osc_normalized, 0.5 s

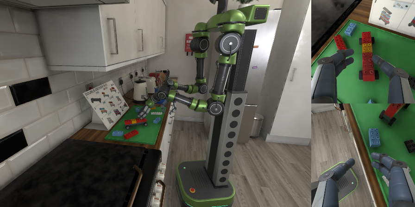R 374 1 975, 38 47 -80, 86 -49 12, 38, tips 0 -28 145, 12 27 147, -12 27 147. L 588 113 1004, 67 23 -70, 17 -97 -16, 43, tips 0 30 145, 12 -30 147, -12 -30 147. Base. Camera 557 1092 1460, -8 -93 -35, -100 9 0

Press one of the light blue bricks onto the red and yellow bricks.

[0.002, 0.000, -0.001, 0.000, 0.000, 0.000, 0.40, 0.000, 0.000, 0.000, 0.000, 0.000, 0.000, 0.000, 0.000, 0.000, 0.546, 0.402, -0.078, -0.038, 0.082, -0.350, 0.32, 0.000, 0.000, 0.000, 0.000, 0.000, 0.000, 0.000, 0.000, 0.000, 0.000, 0.000, 0.000]
